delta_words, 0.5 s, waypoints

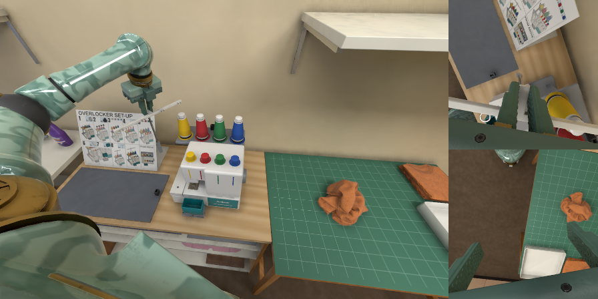R 430 71 25, 0 100 0, -27 0 96, 110. L -282 332 539, -22 96 16, 64 2 77, 13. Base. Head 30 45. Camera 730, 0 70 71, 100 0 0

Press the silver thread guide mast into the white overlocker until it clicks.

R right 0 tipaway 0 L right 89 up 87 away 95 tipaway 1 cw 28 close 13
